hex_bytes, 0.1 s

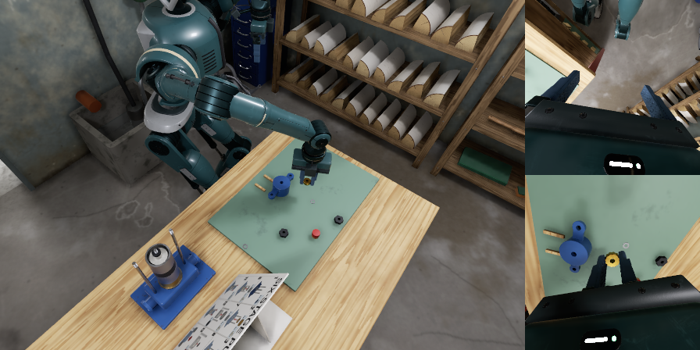R 163 835 619, 0 100 0, 99 0 -16, 23. L 6 664 1083, 0 100 0, 16 0 99, 110. Base. Camera 937, 2 79 61, 100 -2 0

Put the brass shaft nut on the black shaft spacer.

7C17C57CC8067FE7E4FFE800800800800800800000800800800
